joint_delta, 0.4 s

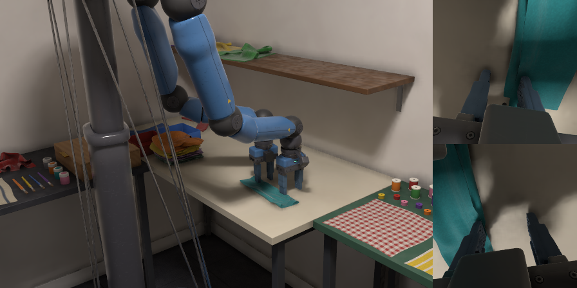R joints -23 14 64 0 -78 -78, 473 -48 19, 0 0 -100, 98 19 0, 58. L joints -21 6 74 0 -80 -67, 434 82 15, 0 1 -100, -100 -4 0, 40. Torso joints 782. Base. Camera -301 -1428 766, 32 88 -34, 93 -36 -5

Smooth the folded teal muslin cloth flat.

R529491510500500471500 L500500500500500500501 B500500500
